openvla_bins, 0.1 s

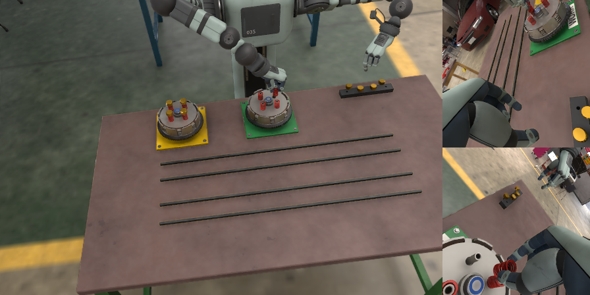R 190 -202 1309, 11 62 78, 99 -14 -3, 6, tips 13 25 104, 13 50 106, 6 38 53, -9 36 47. L 520 -289 1322, 8 62 78, 68 -61 41, 20, tips 13 -17 105, 13 -62 105, 5 -36 62, -8 -34 55. Base. Camera 1052, -9 -62 -78

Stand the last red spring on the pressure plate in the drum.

128 127 128 128 128 128 0 128 128 128 128 128 128 128 128 128 128 128 128 128 127 128 128 128 128 62 128 128 128 128 128 128 128 128 128 128 128 128 118 130 128
